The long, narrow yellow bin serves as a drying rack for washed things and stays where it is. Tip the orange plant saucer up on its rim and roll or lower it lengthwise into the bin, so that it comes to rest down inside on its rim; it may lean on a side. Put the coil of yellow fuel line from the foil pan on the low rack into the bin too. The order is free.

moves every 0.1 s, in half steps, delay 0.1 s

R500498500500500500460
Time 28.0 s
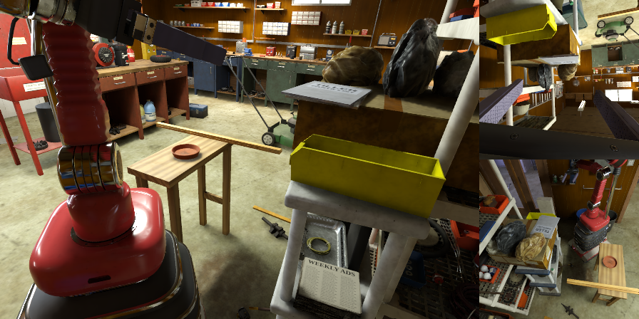C526 R483509367565530570432483571128

R510508500494492500460
R526522499484480499460
R540534502476468497500
R550546510470462495500
R557554520466460495460
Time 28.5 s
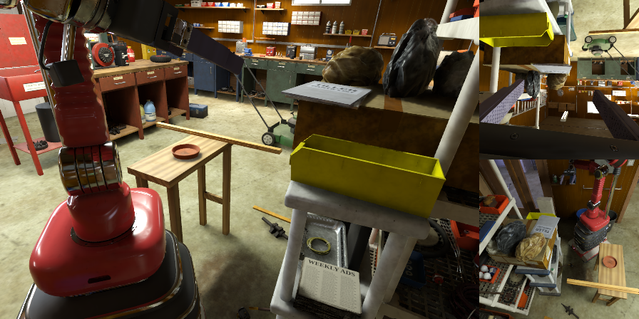C526 R490515367552539576420493559120

R557556530462460493460
R556556542462460491460
R552554550460460490460
R548552556460462490460
R544550560459462488460
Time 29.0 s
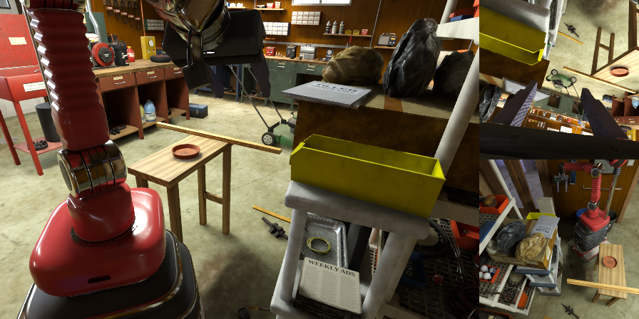C526 R505530378526563573404514522075

R538550565461462485460
R535548571461462483465
R529548577463460483500
R525548581467458483500
R519550585469456483500
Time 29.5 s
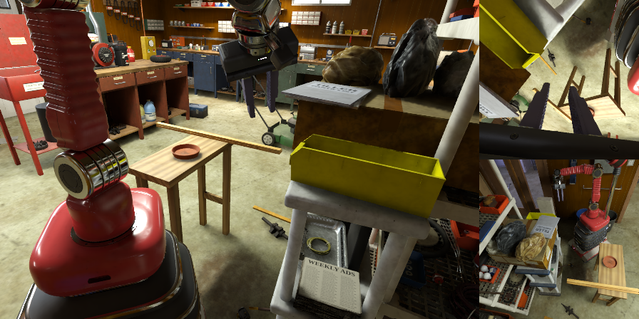C526 R515545397512584553407528478030

R513550590471454483500
R505548592473454483500
R500548594475454483500
R492546594479452483500
R486548595481452483500
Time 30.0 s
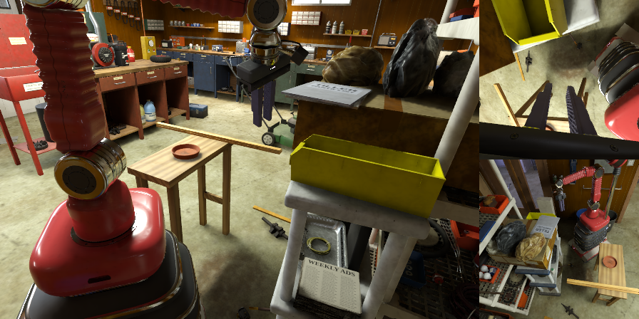C526 R518559422506594533431528433026

R480546595483454483500
R474544595485454483500
R468542593487452482500
R461542592489450484500
R457542590491450484500
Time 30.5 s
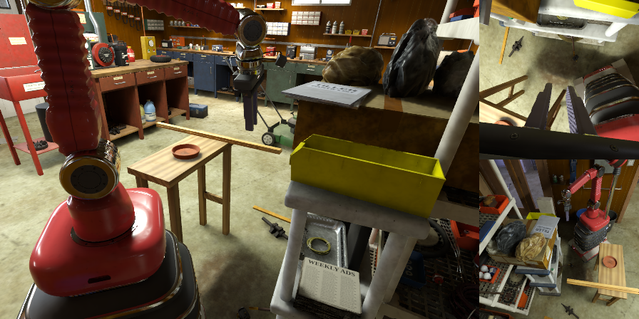C526 R511572448510597521473523406026

R453544588493452484500
R447542586493452486500
R443542584493450486500
R441542582493450486500
R439542580494450488500
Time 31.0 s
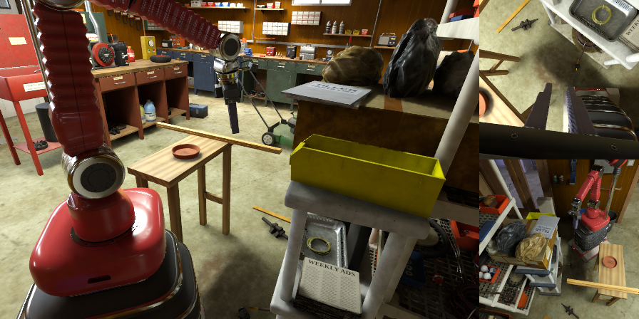C526 R498584472515597519522515404026

R437542578496450488500
R435542579496452488500
R433542577494452488500
R433542575494452490500
R431542573496452490500
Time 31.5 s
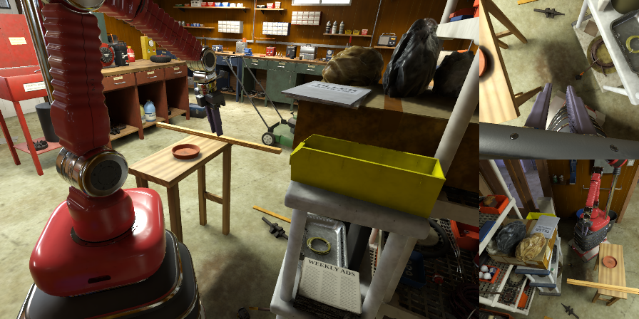C526 R482595492517597519561504421026

R429542571496452490500
R427542571494452490500
R427544569492452490500
R424544567492454488500
R424542567492454488500
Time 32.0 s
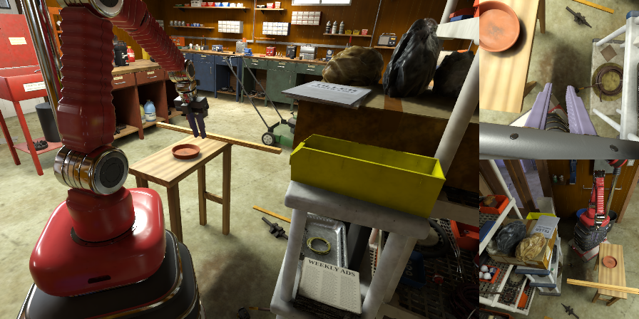C526 R460608513519596520591490460026

R424542567492454488500
R424544565492454488500
R424544565492454488500
R426544565491456486500
R426544565491456486500
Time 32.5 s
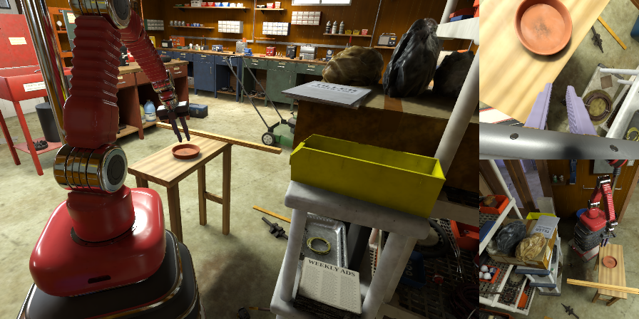C526 R440620532523595520597476504026

R424544563491456486500
R426544561491458484500
R430542559491460484500
R440536550491464486500
R450528542494470488500
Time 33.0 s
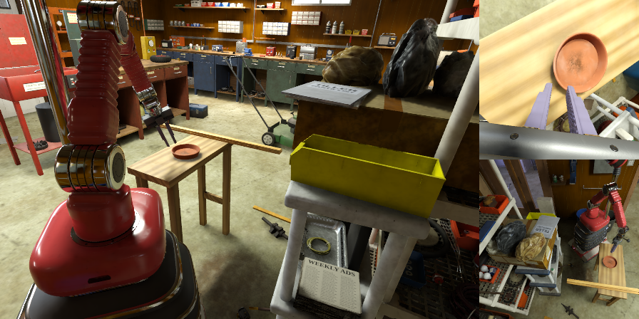C526 R422632547528594520585466540026

R467518527496482492500
R486506511
R498498502
hold
hold
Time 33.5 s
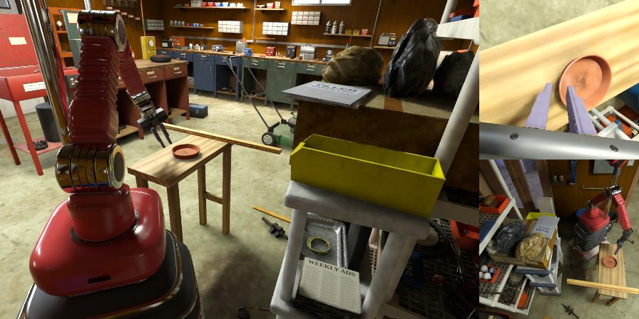C526 R414636553531593521576462553026

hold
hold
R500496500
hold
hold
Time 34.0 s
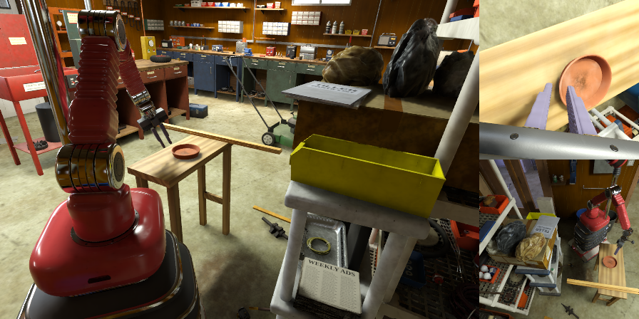C526 R414636553531593521576462553026

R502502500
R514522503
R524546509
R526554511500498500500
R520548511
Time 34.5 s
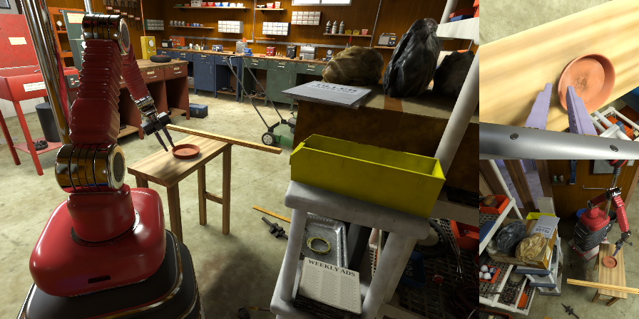C526 R418643555531593521576463553026

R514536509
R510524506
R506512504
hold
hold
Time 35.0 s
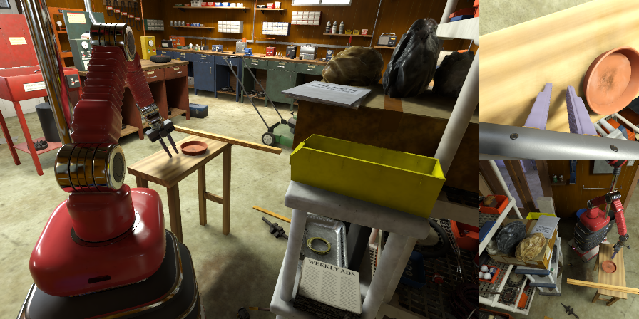C526 R421651557531593521576463554026

hold
hold
R492472494
R484448491
R488436502500502500500
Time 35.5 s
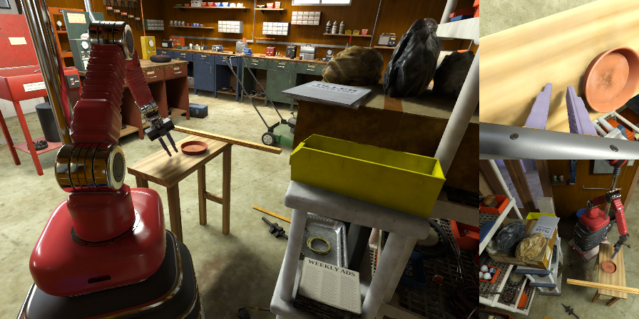C526 R420649556531593522576462553026

R503440520500504500500
R522464545500506500500
R536494559498506500500
R538524549500504500500
R529542531502502500500
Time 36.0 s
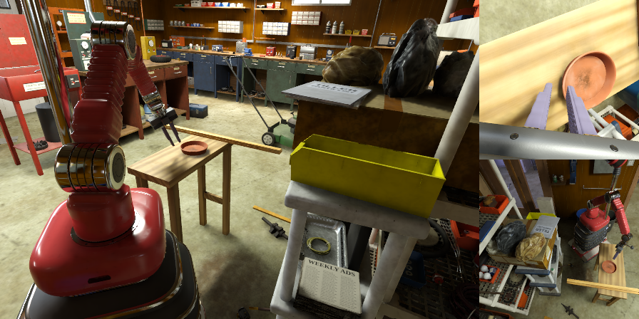C526 R424638565531593520578463550026

R521548517
R514542511
R510530508500500500500
R508520506
R504510502
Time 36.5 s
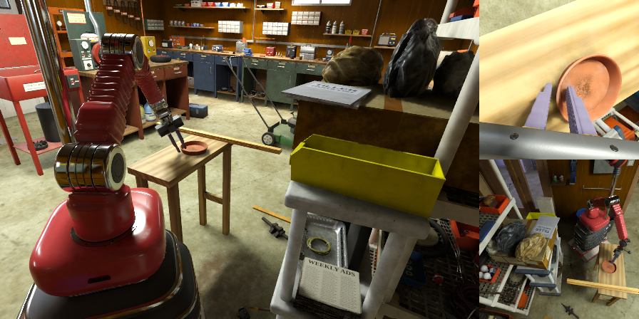C526 R429650569531593520578463550026

hold
hold
R500498500500500500474
hold
hold
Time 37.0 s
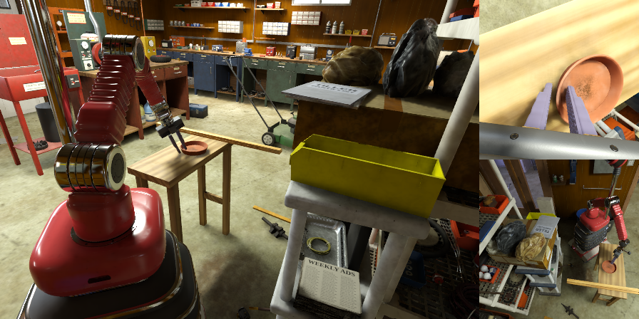C526 R429651570531593520578463550026

hold
hold
hold
hold
hold
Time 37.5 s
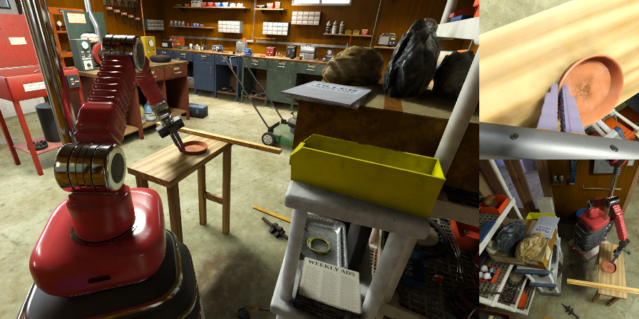C526 R429651570531593520578463550006

hold
hold
R500486502498502508500
R502474506497506518500
R504460512495510528500
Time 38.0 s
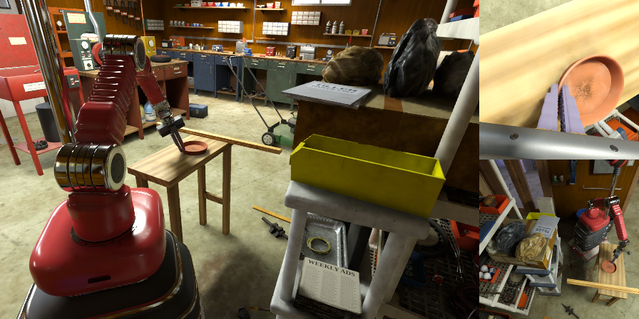C526 R429649570527594518580467550006

R507454516493514534500
R511448522494518542500
R515446525496520544500
R519448525498522546500
R523450525498524546500
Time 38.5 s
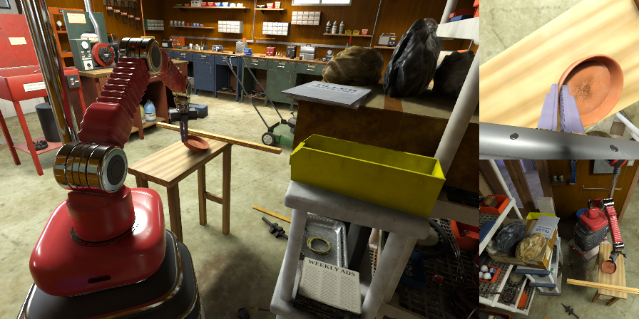C526 R432638574492599510593503538006

R529452525500524546500
R533456523504526544500
R537458517506528542500
R543454512508530542500
R550440500507534536500
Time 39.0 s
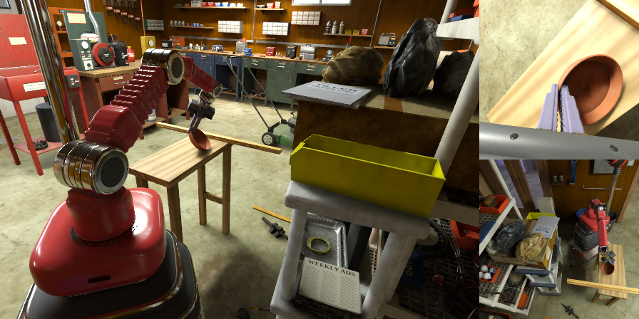C526 R440627579454587517588544517006

R553422484507538526500
R551408468504534512500
R546402454500528502500
R544400446498526500500
R542404442498524500500
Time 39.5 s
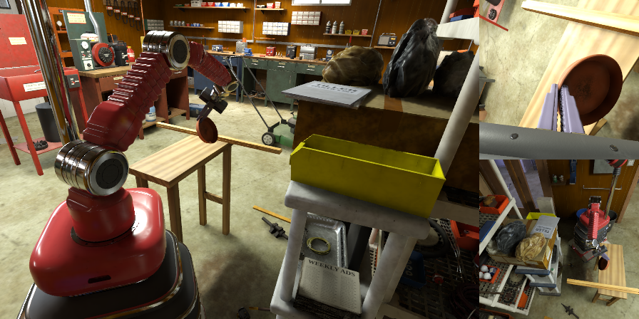C526 R453607571448578536581558492006

R542408440498522500500
R540408440498522500500
R540410438498522500500
R540410436498522500500
R538412437498522498500
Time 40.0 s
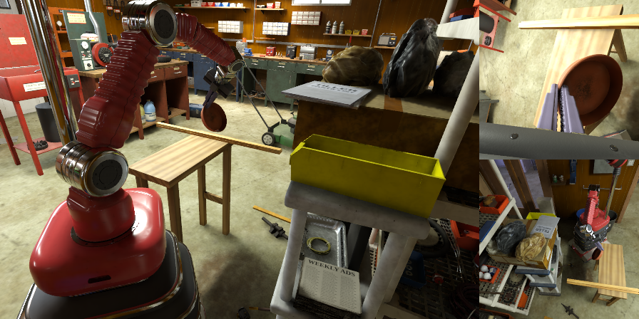C526 R464583555457578544577558472006

R538412437500522498500
R537412433500522500500
R537414431500522500500
R537414431500522498500
R539414430500522498500
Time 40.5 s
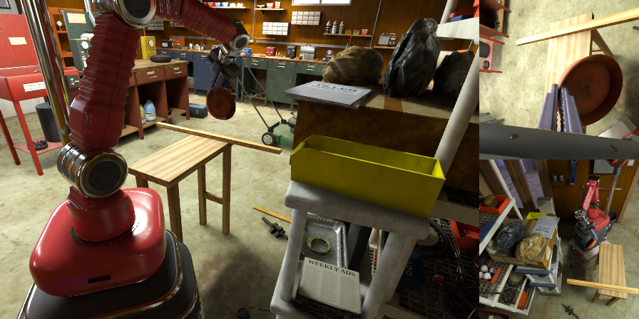C526 R474561536467579552569558456006

R539416428500522500500
R537418429502524500500
R537418427502524498500
R539418426500522498500
R541418426500522498500
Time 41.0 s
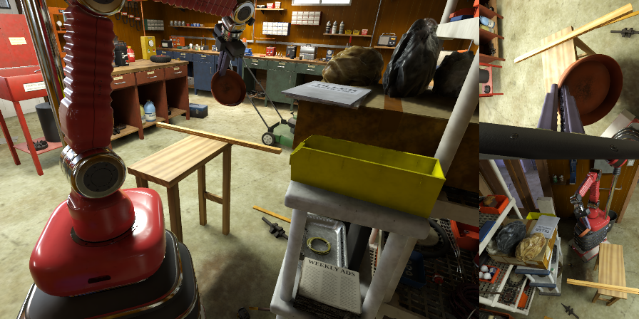C526 R484540516479579558557558442006

R541420424502524496500
R541422422502524496500
R543424422500524498500
R547426420500524498500
R549430418502524496500
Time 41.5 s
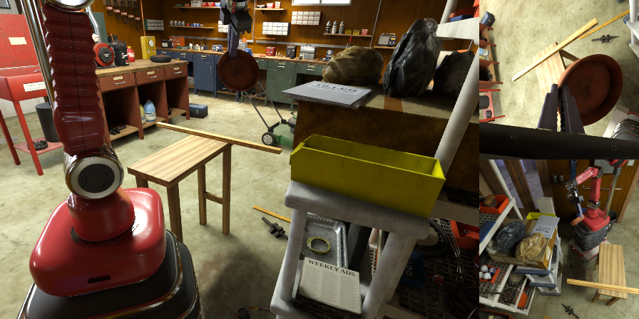C526 R495521495493579561543558430006

R553438416502526496500
R559444414500526496500
R567458411500526496500
R573470411502526494500
R579484413502524494500
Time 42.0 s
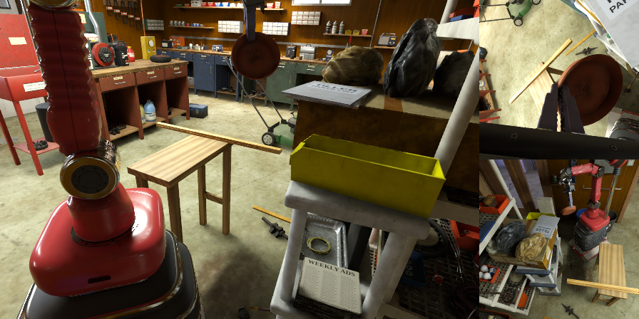C526 R510508472510578562526558423006

R583496417500522496500
R587508419502520496500
R585514421502520496500
R585518423502520498500
R587524427502518498500
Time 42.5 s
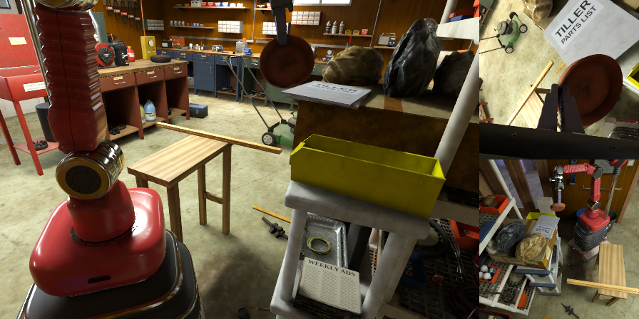C526 R532510450525576560512559420006

R587528427502516498500
R585528429502516498500
R583530429504516500500
R583534431506514500500
R584536435506514500500
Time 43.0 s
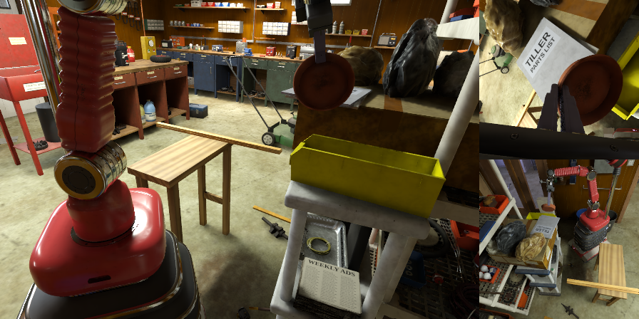C526 R555519431533574559500562422006

R584538437506514500500
R578534443506512500500
R570534449506510500500
R559528460506510498500
R547522468506508498500
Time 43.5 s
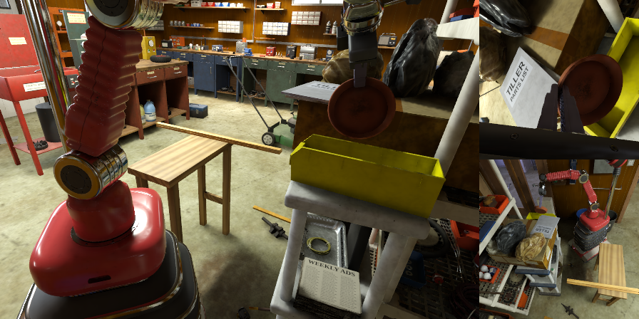C526 R577530416539570560492567426006

R525508483
R508498494
hold
hold
R498494500500500498500
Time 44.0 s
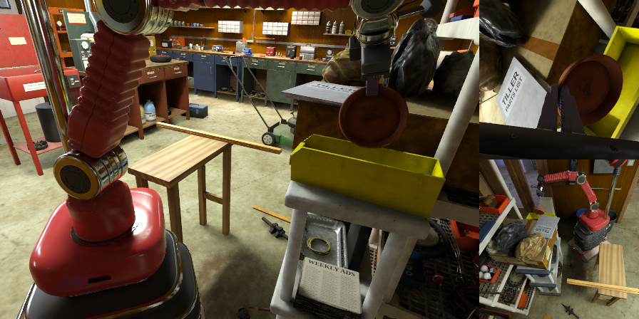C526 R581533413541569560490569428006

hold
R508504496
R524526489
R539546484498500498500
R545558484
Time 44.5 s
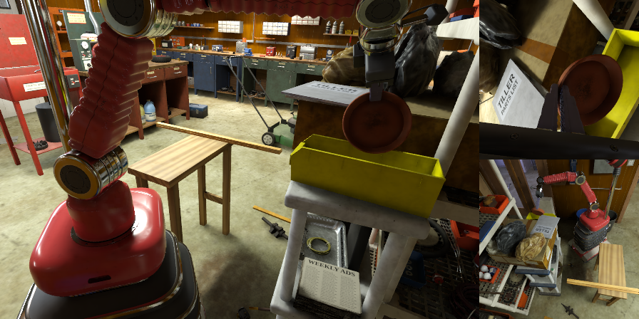C526 R584536412541569560491569428006

R547562484
R543562484
R538558487498502498500
R528554491
R518546493
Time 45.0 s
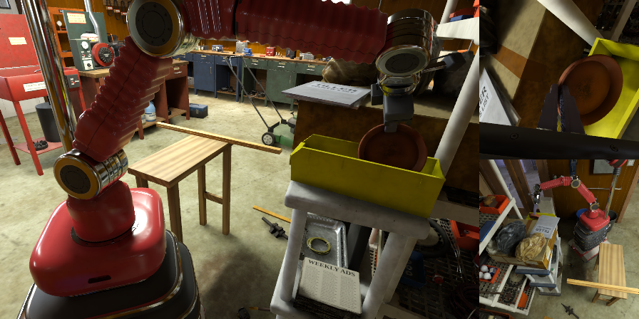C526 R597555408542569559491568427006

R512538496
R506526496
R502518498
R500508498
hold
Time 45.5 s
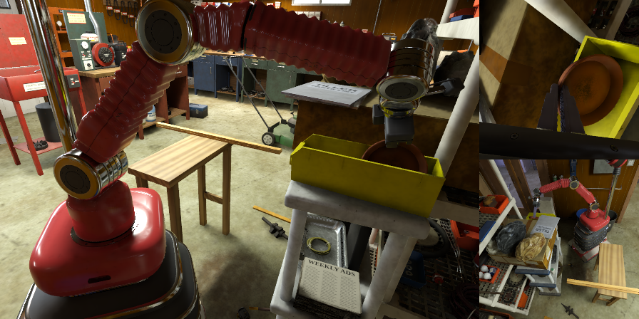C526 R600564407542569559491568427006

hold
R500494498500500500500
hold
R498494500
hold
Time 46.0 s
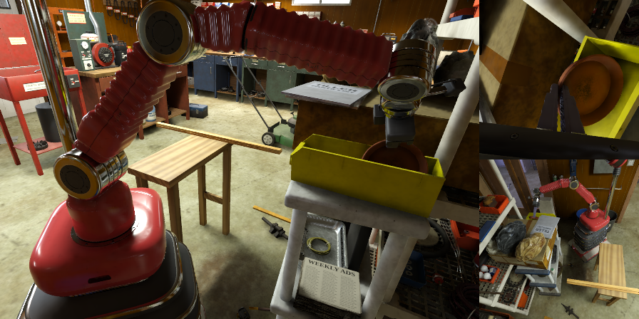C526 R600564407542569560491568428006

R498494498
hold
hold
hold
hold
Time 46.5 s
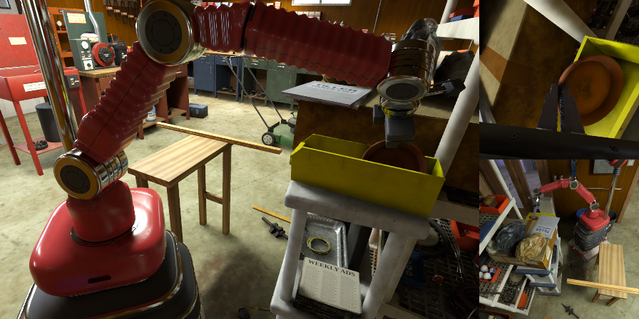C526 R600564407542568560491568428006

R500498500500500500518
hold
hold
hold
hold
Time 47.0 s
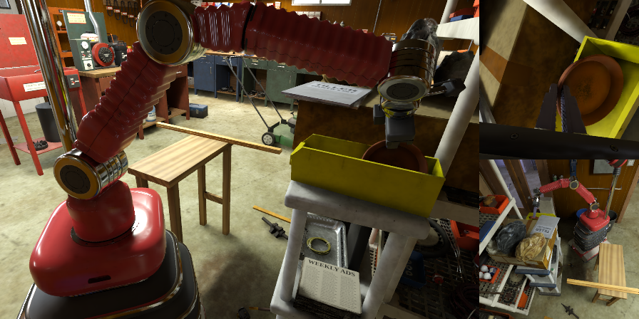C526 R600564407542568560491568428013

R498498500
hold
hold
hold
hold
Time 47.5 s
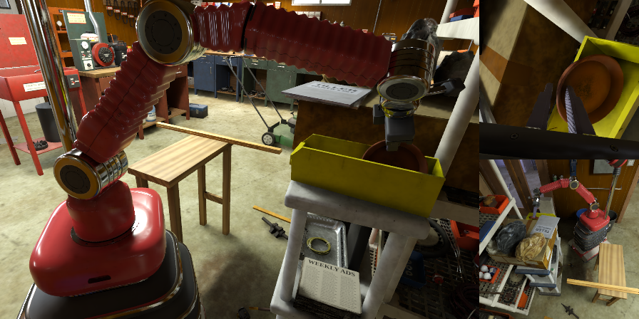C526 R600564407542568560491568428024

hold
hold
R498498500498500500500
hold
hold
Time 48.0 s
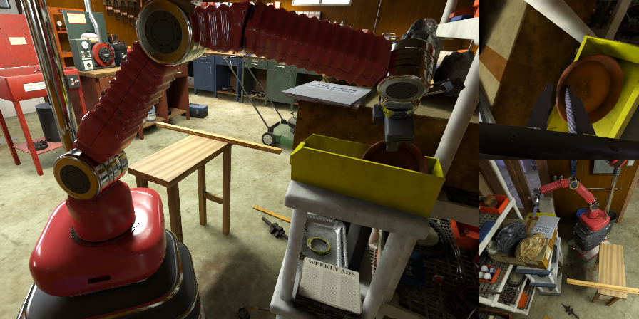C526 R600564407542569559491568427024

hold
R489488484494502500500
R479476467488504500500
R462460457480506503500
R446454454474508507540
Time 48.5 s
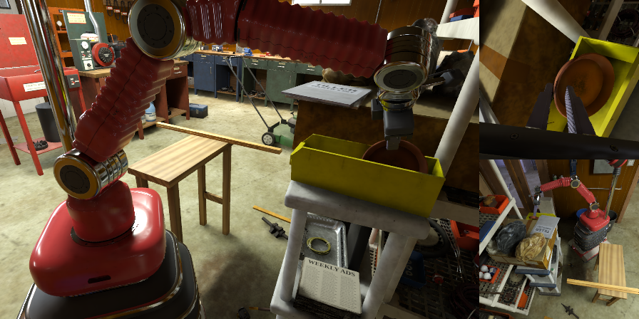C526 R598561404543571555490565424024

R424456461470510507540
R407468474468510507540
R396480492468506509540
R392496506470504509540
R393510522476502509540
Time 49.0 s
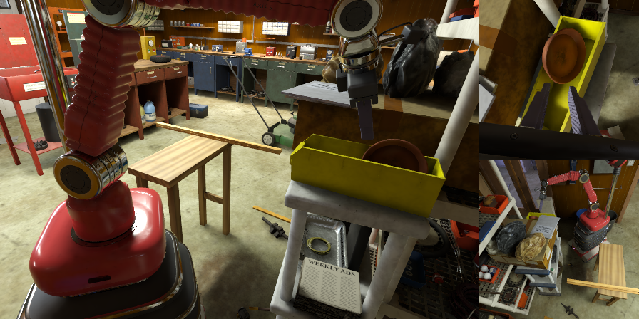C526 R574553396541587528479539410038

R397516532480500509540
R401526538482500511540
R406534542486500511540
R412544545488498508540
R418552547488498506540
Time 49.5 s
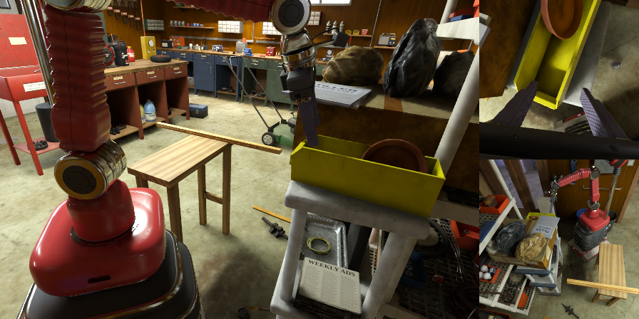C526 R549559404536592514476523406078

R428560549490500506540
R438568550492500504532
R452576550494498502500
R464582551494498500500
R476586555494498498500
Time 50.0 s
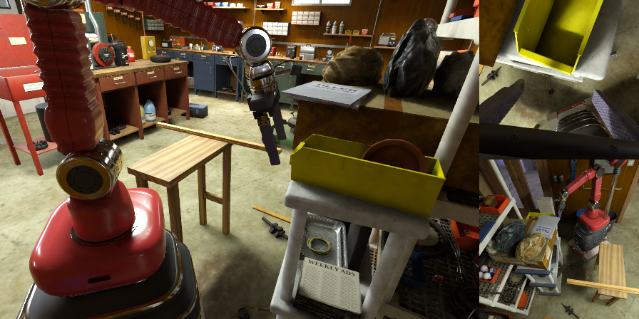C526 R530580419532595505476513404127

R482588555496500496500
R490588554496500494500
R498588554496498494500
R506590554496500494500
R512588554496500494500
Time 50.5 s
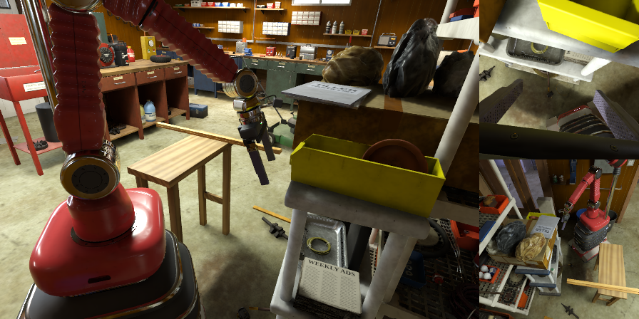C526 R528605434536593499477508403128

R518586553494500494500
R526586551494500494500
R534586549494502494500
R538586545494502494500
R544584542496502492500
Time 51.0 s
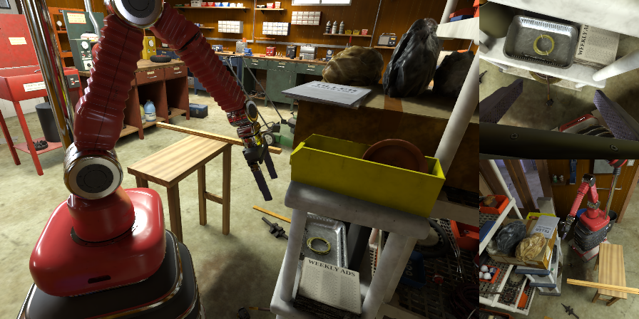C526 R535629448541591493476503403128

R547582538496502492500
R553582532494504490500
R559582528494504490500
R565578522496504488500
R569576515496504488500
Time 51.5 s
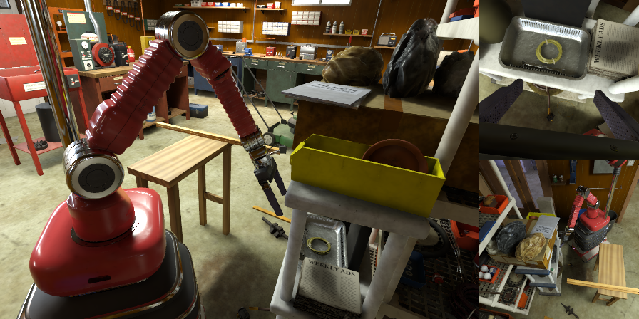C526 R548651457547588487474499403128

R572574509496506488500
R576572505496506488500
R578572501498504488500
R576572495498504490500
R572570491500504494500
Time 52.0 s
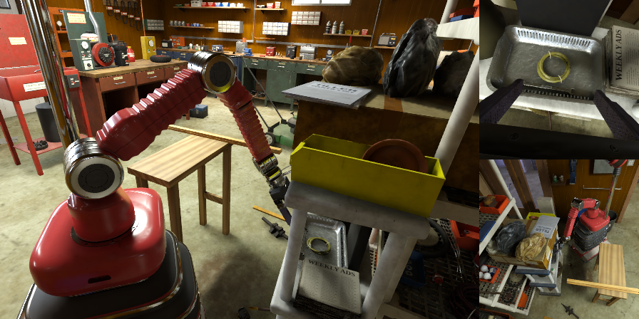C526 R569674460554582481469498405128

R566566489502502496500
R554556488502502498500
R542542490
R526520493502500500500
R510504496
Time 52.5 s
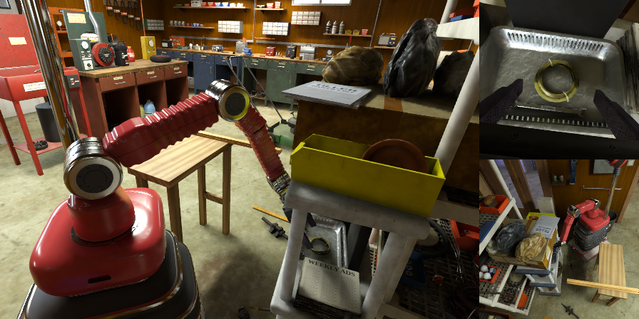C526 R583690458555581480467499406128

hold
hold
hold
hold
R522510497
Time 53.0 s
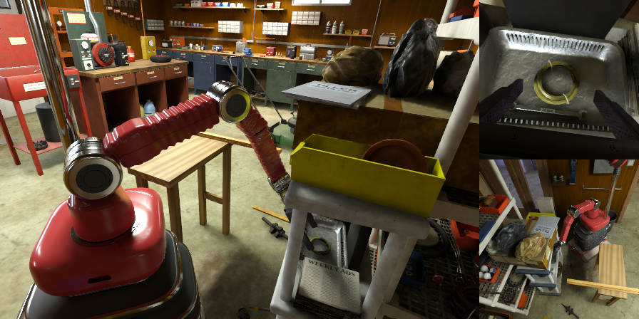C526 R584691458555581481467500406128

R542524496
R542532492
R534530493500500498460
R524526493500500498460
R514520495500500500460
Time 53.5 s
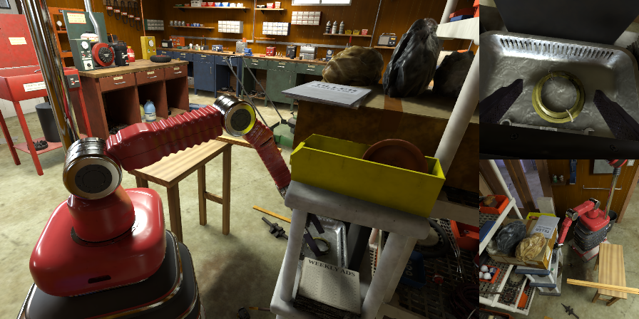C526 R592697456555581480467499406128

R508508498
R502500498
R498498498502500500464
R498498500
hold
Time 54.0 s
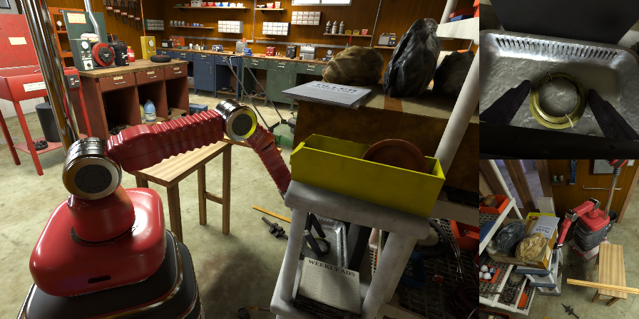C526 R594700456555581481467500406103

hold
hold
hold
hold
hold
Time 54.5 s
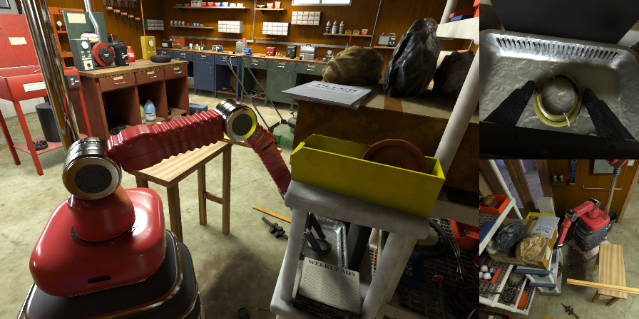C526 R594700456555581481467500406090

hold
R498474500496502494500
R494450502492504488500
R490428508489506486500
R486416513489506484500
